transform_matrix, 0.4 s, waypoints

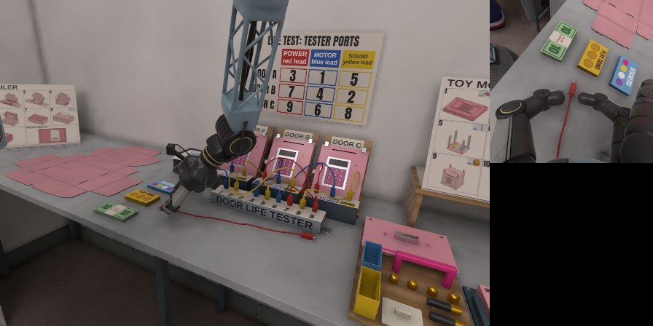R 375 519 36, -57 33 -76, 33 93 16, 20, tips 0 -23 157, 30 123 159, 0 21 160, -30 125 157. Base. Camera 375 -188 402, 27 90 -34, 96 -27 5
matrix: -0.755 0.333 -0.565 0.375 0.164 0.930 0.329 0.519 0.635 0.156 -0.757 0.036; gripper: 0.020; thumb: 0.000 -0.023 0.157; index: 0.030 0.123 0.159; middle: 0.000 0.021 0.160; ring: -0.030 0.125 0.157
base: 0.000 0.000 0.000

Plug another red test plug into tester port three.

matrix: -0.698 0.514 -0.499 0.376 0.301 0.843 0.446 0.516 0.650 0.161 -0.743 0.034; thumb: 0.000 -0.022 0.158; index: 0.030 0.126 0.156; middle: 0.000 0.021 0.159
